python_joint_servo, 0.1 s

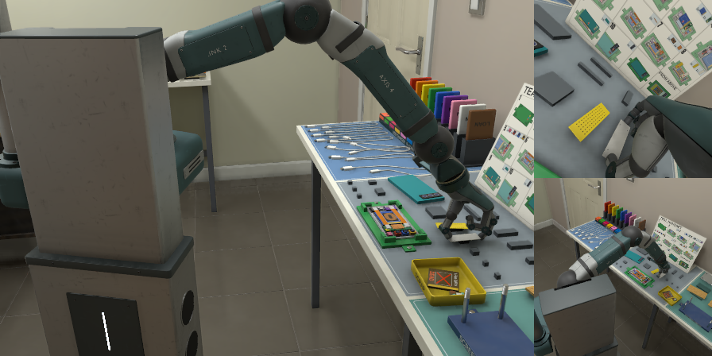R joints 77 63 78 8 -2, 222 -645 14, -5 9 -99, 26 -96 -10, 38, tips 15 10 117, 15 82 116, 6 44 69. Torso joints 678. Base. Camera -829 -454 573, 90 21 -38, 21 -98 -3
arm.servo_j([1.345, 1.099, 1.355, 0.141, -0.042])
arm.gripper.move(0.038)
arm.move_thumb(0.015, 0.010, 0.117)
arm.move_index(0.015, 0.082, 0.116)
arm.move_middle(0.006, 0.044, 0.069)
torso.move(0.678)
base.move(0.000, 0.000, 0.000)

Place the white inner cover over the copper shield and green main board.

arm.servo_j([1.345, 1.093, 1.358, 0.144, -0.043])
arm.gripper.move(0.035)
arm.move_thumb(0.015, 0.013, 0.116)
arm.move_index(0.015, 0.081, 0.116)
